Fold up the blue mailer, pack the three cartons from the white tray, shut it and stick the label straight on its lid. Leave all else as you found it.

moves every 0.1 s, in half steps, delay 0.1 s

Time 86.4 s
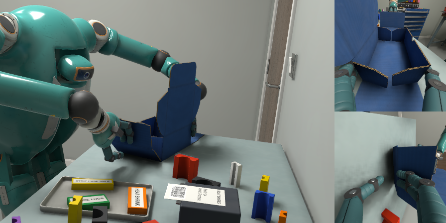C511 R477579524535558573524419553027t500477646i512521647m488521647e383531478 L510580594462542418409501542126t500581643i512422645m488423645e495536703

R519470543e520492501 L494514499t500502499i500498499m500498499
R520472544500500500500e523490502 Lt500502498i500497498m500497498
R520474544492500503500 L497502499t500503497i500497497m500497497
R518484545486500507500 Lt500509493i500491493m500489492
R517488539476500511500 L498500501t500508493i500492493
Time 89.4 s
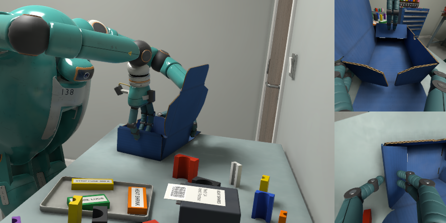C511 R487575546508598517541481589028t500477646i512522647m488522647e422509490 L508581594462542418409500542126t500587637i512412638m488418642e494536704

R502532503481500511500 Lt500471510i500524509m500523507
R501530502490500507500t500501500i500498500m500498500 Lt500469509i500521507m500528507
R497532499 Lt500465510i500522508m500533509
R497534499
R499534498 Li500521507m500533508
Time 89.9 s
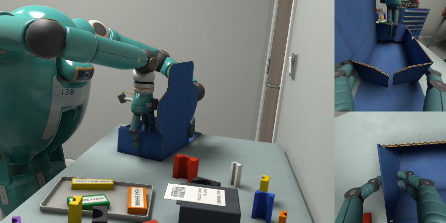C511 R487583546503600505541495591027t500478646i512521647m488521647e429510496 L508581594462542418409500542126t500581642i512424644m488425645e494536704

R498526497t500505499i500496499m500496499 Li500520506
R497516495498500501500t500516494i500488496m500488496
R496508493t500526489i500480493m500480493
R496504493499500503500t500529485i500476490m500476490
R496502493499500503500t500527486m500476490 Li500518506m500534507
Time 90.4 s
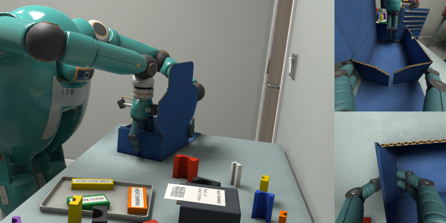C511 R487586545502600504541496591020t500483644i512519646m488520646e429512496 L508581594462542418409500542126t500581642i512425645m488425646e494536704

R496498493i500476490m500476490
R497496495t500524488
Rm500476490
Li500517505m500536507
hold
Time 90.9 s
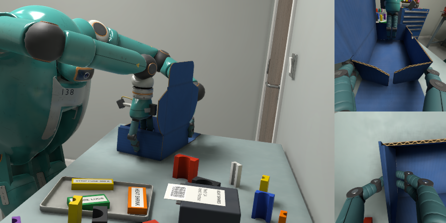C511 R487585545502600503541496591016t500485643i512518646m488519646e429512495 L508581593462542418409500542126t500581642i512424645m488425646e494536704

hold
hold
Rt500522489 Lt500465509i500516505m500537507
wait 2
R500506500493500504500 Li500515505m500538507
R500510500486500507500e526490524
R501512502481500508500
R501512502483500507500 Li500514504m500539507
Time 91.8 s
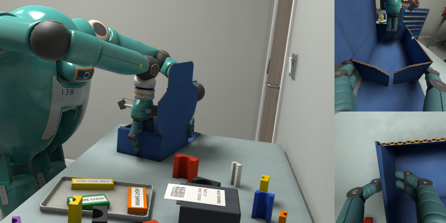C511 R487587545498600495541505591014t500486643i512516645m488517645e433510499 L508581593462542418409500542126t500582642i512425645m488426646e494536704

R498512501489500505500
hold
Li500513504m500541507
hold
R499508498501500502500
R498504497509500499500
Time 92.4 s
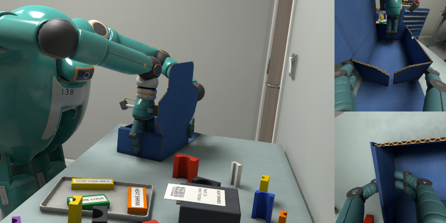C511 R487587545496599490541510591013t500485643i512515645m488516645e435510501 L508582594462542418409500542126t500582642i512425645m488426646e494536704

R498500497514500496500
R496496498517500493500 Li500512504m500542507
R496492498516500492500
R499492498
R500496500504500499500t500520491i500479490
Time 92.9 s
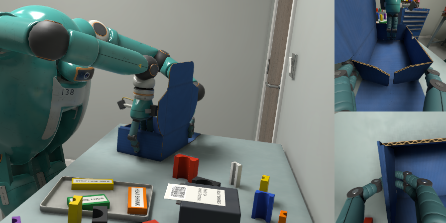C511 R486586545501600501541498591013t500487642i512516646m488516645e430511496 L508581594462542418409500542126t500582642i512425645m488426646e494536704

Lt500465509i500510504m500543507
hold
R500500500500500500500
R500504500494500502500 Lm500544506
R501508502487500506500
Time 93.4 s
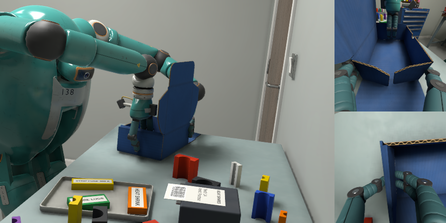C511 R487586544501600502541498591012t500487643i512516646m488517646e430511496 L509581594462542418409500542126t500582642i512424645m488426646e494536704

R499510503484500508500 Li500509503m500545506
R501510502483500507500
R501512502481500508500
R501514502484500508500
R500514500489500505500
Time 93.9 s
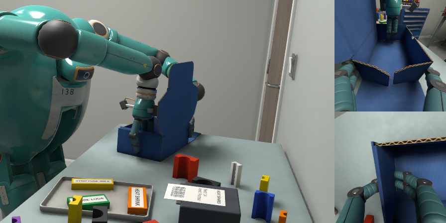C511 R487587545494599487541514590012t500486643i512515644m488515645e437510504 L508581594462542418409500542126t500582642i512424645m488426646e494536704

hold
hold
R498508497506500498500i500482492m500481492
R497504495514500496500
R497498495517500493500 Li500508503m500546507
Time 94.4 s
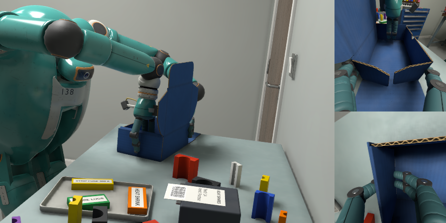C511 R487587545495599487541514590012t500486644i512514644m488515644e436511502 L508582594462542418409500542126t500582642i512424645m488426646e494536704

R498494497519500492500
R498490497519500492500
R498488497517500493500t500522489i500479491m500478490
R499492498511500495500
Rt500520490i500477490m500477489
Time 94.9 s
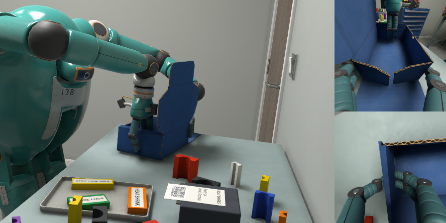C511 R486585544501600502541498591011t500488643i512516646m488516646e429511495 L508581594462542418409500542126t500582642i512424645m488426647e494536704

hold
hold
R499502498514500496500
R498504497527500489500e458512466
R497504495533500485500
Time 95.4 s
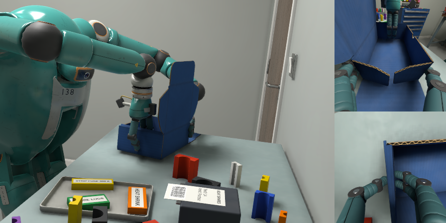C511 R486585544504600509541490591011t500488643i512515646m488516646e428512494 L509581594462542418409500542126t500582642i512424645m488426647e494536704

R498502497530500484500t500518491i500477488m500476488 L499500498t500474509i500506502m500534507
R500500500519500489500 L497500495t500492504i500502501m500511504
R501500502509500496500t500517493i500476487 L494502494t500501500i500499500m500499500
L492502496t500501499i500498500m500498499
L494500499t500502499i500497499m500497498
